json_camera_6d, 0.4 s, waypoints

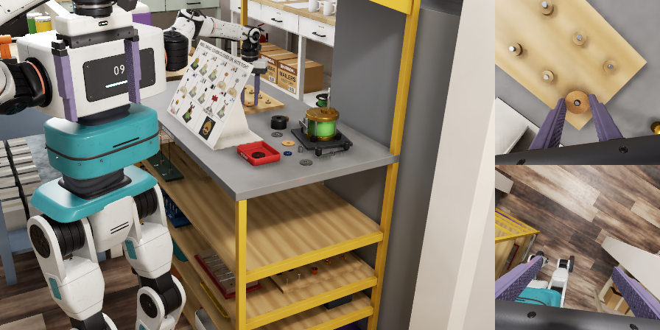R -265 -112 1026, -1 91 43, -67 31 -68, 128. L 7 -248 2156, -1 90 43, 98 10 -19, 42. Base. Camera 727, 1 -91 -43
{"right": {"position": [-0.265, -0.112, 1.026], "rotation": [0.746, 0.287, -0.601, -0.666, 0.314, -0.677], "gripper": 0.128}, "left": {"position": [0.007, -0.248, 2.156], "rotation": [0.219, -0.415, 0.883, 0.976, 0.101, -0.194], "gripper": 0.042}, "base": [0.000, 0.000, 0.000]}

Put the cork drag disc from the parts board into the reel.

{"right": {"position": [-0.265, -0.112, 1.026], "rotation": [0.746, 0.287, -0.601, -0.666, 0.314, -0.677], "gripper": 0.128}, "left": {"position": [0.008, -0.291, 2.135], "rotation": [0.219, -0.415, 0.883, 0.976, 0.100, -0.194], "gripper": 0.032}, "base": [0.000, 0.000, 0.000]}
